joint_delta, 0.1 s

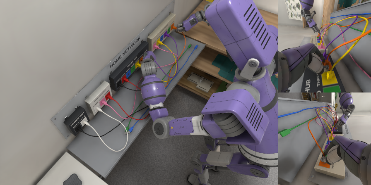R joints 51 54 -4 74 103 -66 -127, 591 -417 116, 79 0 -61, 0 100 0, 0, tips 15 40 124, 16 55 126, 6 43 68, -10 40 60. L joints 67 13 -39 93 47 -53 -68, 619 -57 123, 75 -14 -65, 9 99 -11, 4, tips 17 -36 123, 16 -65 125, 7 -45 63, -10 -44 56. Torso joints 409. Base. Camera 102 661 1077, 35 -45 -82, -82 -58 -3

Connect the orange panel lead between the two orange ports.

R507497496494498499499500t501511496i502486495m500500497r500501498 L500500500499500500500500t500499500i500500500m500500500r500500501 B500500500
